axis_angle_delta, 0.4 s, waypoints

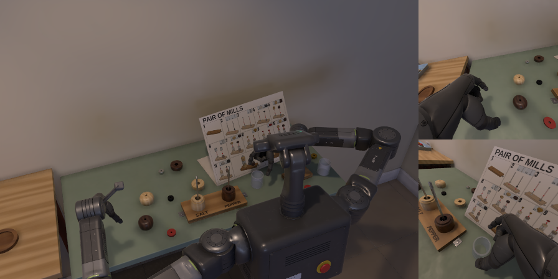R 457 -127 95, -16 36 -92, 92 40 0, 53, tips 15 0 125, 16 93 126, 6 43 74, -10 40 65, -21 39 60. L 372 473 175, 11 -37 -92, -96 -30 0, 47, tips 15 -4 124, 15 -89 125, 7 -43 74, -10 -40 66, -21 -39 59. Base. Camera -531 452 1164, 73 -27 -63, -36 -93 -2

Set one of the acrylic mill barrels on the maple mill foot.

right position: 0.2 -1.0 -0.2; rotation: -0.45 0.03 -0.89 1.0; gripper: 5.3; thumb: 0.0 0.0 0.0; index: -0.1 0.0 0.0; middle: 0.0 0.0 0.0; ring: 0.0 0.0 0.0; little: 0.0 0.0 0.0
left position: 0.0 0.0 -0.1; gripper: 4.7; thumb: 0.0 0.0 0.0; index: 0.0 -0.1 0.0; middle: 0.0 0.0 0.0; ring: 0.0 0.0 0.0; little: 0.0 0.0 0.0
base: 0.0 0.0 0.0
